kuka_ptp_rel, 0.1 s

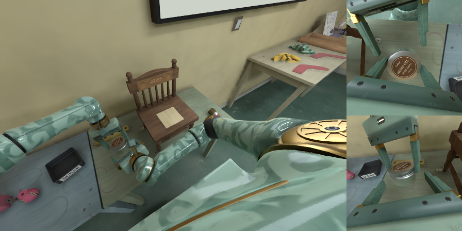R joints 51 18 -97 107 3 -88 -66, 443 41 137, 84 31 -44, 34 -94 -1, 104. L joints 83 13 -99 63 130 -96 71, 491 61 139, -31 -11 -95, 8 99 -14, 84. Torso joints 340. Base. Head -31 50. Camera 132 -39 652, 55 -33 -76, -51 -86 0

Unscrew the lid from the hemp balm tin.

R: PTP_REL {A1 1.73, A2 3.25, A3 2.67, A4 4.34, A5 7.77, A6 -1.29, A7 -3.10}
L: PTP_REL {A1 -0.93, A2 -1.59, A3 -0.89, A4 -0.80, A5 -5.34, A6 3.41, A7 0.18}
L: GRIP(73.7)
